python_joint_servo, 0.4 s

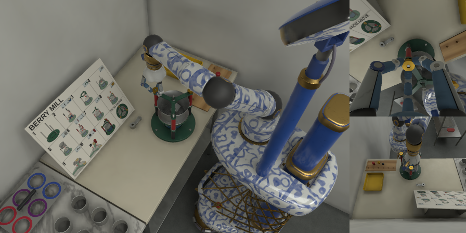R joints -79 47 -84 100 48 77 124, 469 187 192, 3 -1 -100, -75 -66 -2, 21, tips 0 -18 146, 17 9 147, -16 10 146. Torso joints 558. Base. Camera -158 788 1222, 38 -44 -82, -75 -66 1
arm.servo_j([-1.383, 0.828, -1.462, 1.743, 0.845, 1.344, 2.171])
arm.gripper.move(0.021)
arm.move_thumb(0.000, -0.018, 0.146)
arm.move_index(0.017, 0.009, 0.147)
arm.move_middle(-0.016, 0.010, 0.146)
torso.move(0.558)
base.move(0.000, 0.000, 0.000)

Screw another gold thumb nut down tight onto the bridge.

arm.servo_j([-1.372, 0.773, -1.411, 1.751, 0.804, 1.309, 1.923])
arm.gripper.move(0.026)
arm.move_thumb(0.000, -0.021, 0.146)
arm.move_index(0.019, 0.010, 0.147)
arm.move_middle(-0.018, 0.012, 0.146)
torso.move(0.556)
